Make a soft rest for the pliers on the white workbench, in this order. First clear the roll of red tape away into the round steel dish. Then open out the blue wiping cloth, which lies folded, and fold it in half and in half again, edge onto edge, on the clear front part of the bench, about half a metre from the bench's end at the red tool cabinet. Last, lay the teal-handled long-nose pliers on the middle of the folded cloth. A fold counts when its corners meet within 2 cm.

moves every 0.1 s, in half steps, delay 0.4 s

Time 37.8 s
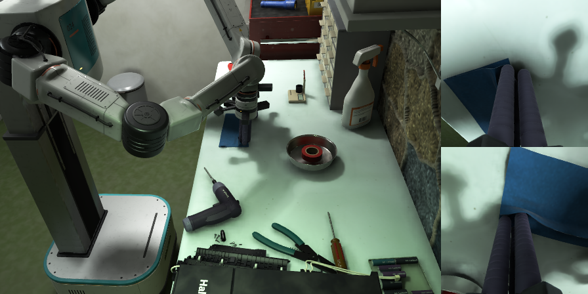C537 R505696518492600496418496558009e445628448 L514696555505600506600495493009e464565606

L488502500502422502500e496498464
L490504500500424502500
R498502500500500500510 L490504500500428500510
R496502499500500498506 L488502502500434500506
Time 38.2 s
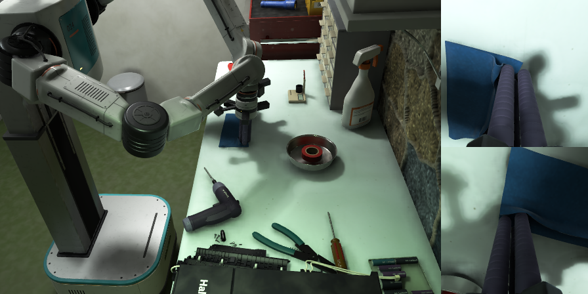C537 R505696518492600496418496558009e445628448 L512696556501600508587495550009e462561598

R491502497499500496515 L486502502500440500513
R491502495 L486504502500446498500
R489502496500500498519 L485504505500452498516
R487502496500500498500 L483502505500462498500
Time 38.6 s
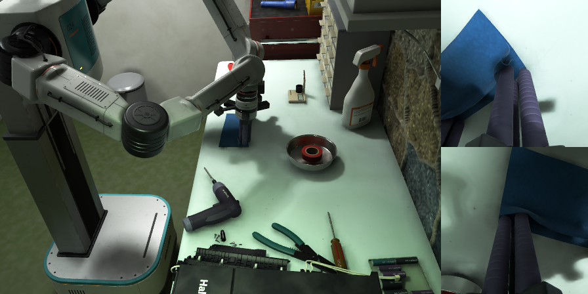C537 R505696518493600496418496558018e444628448 L510696556497600507549495587019e460559592

R489502496500500498511 L485504505500474498510
R489502496 L487504506500484500500
R489502496498500498500 L489504506500492500500
L489502506
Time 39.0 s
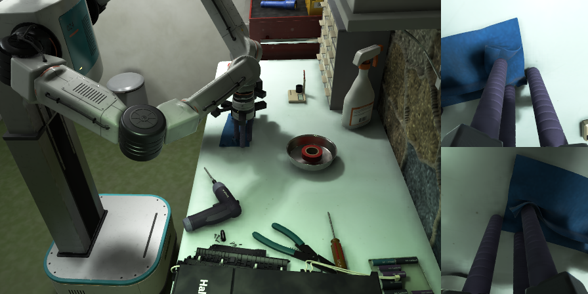C537 R503696517495600496418499558034e443629445 L508696556497600505515495599034e458556588

hold
hold
hold
R490502500500506502512 L490502504500496502512
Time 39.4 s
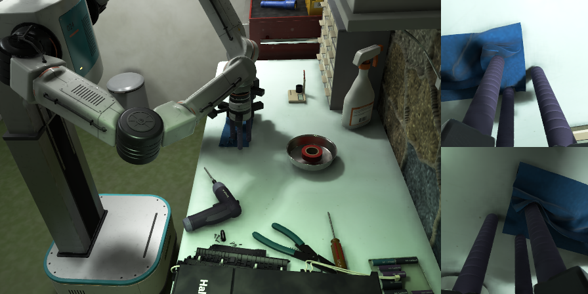C537 R502696516497600495418500557043e442629443 L506696557498600505508495600043e457554587

R484502499500512500524 L485502507500492500524
R483502497500514500500 L481502505500488500500
R484502499500514500520 L483502505502486500525
R484502501498512500500 L485502505502488500500
R484502501498510500512 L483504505500490500512
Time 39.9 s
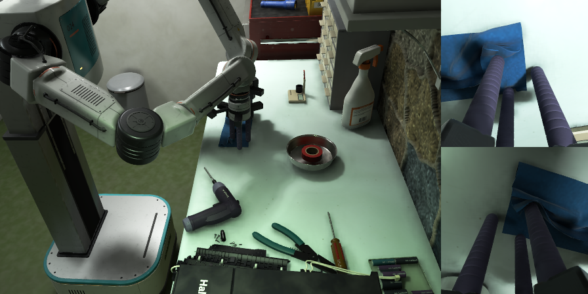C537 R501696516497600496420500560049e441630442 L505696557498600505506495600046e456553587

R482502499500510502500 L483502505500492502500e503504504
R484502499500510502513 L480502503500492502513
R484502501498508502500 L482502503500492500500
R484502499498506500513 L483504505500494500513
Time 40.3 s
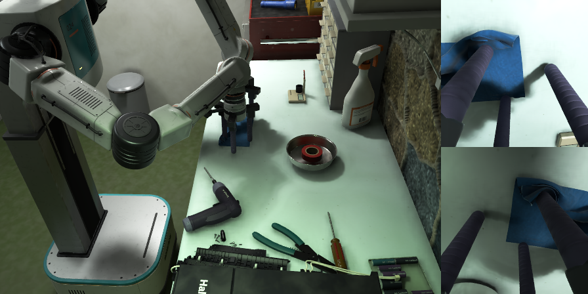C537 R498696516498600496426501567084e439631441 L502696558498600505497495600084e455551585

R482502499 L483502505500496502500
R484502501500504502500 L483502505502496502500
hold
R494502499498502502500
